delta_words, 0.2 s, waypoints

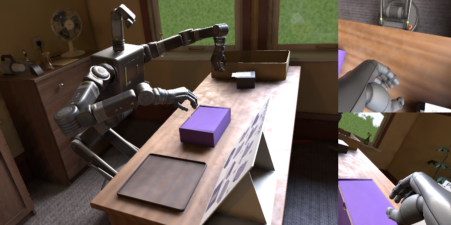R 28 495 1073, 44 85 28, 85 -50 19, 16, tips 15 31 124, 21 63 125, 4 62 125, -13 63 122, -27 65 109. L 263 502 1602, 48 84 25, 75 -54 38, 27, tips 15 -26 124, 21 -67 125, 4 -68 125, -12 -68 122, -28 -70 109. Base. Camera 1446, -5 43 90, 99 12 0

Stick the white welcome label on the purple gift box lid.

R right 0 close 1t500500500i500500500m500499500r500499500l500500500 L right 21 down 10 away 42 cw 17 tipright 5 close 1t500500500i500500500m500500500r500499500l500500500 B500500500
